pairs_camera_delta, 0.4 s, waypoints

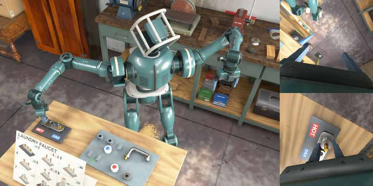R -590 157 1670, 1 68 73, -23 -71 67, 36. L 468 -39 1499, 1 69 72, 98 -13 12, 110. Base. Camera 1384, -1 -69 -72

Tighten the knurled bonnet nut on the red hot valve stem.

R: position x=+0 y=+1 z=-1 rotation rx=+0.0 ry=+0.4 rz=+0.4 grip=+15 | L: position x=+0 y=+0 z=+0 | base forward=+0 left=+1 turn_left=+0.0
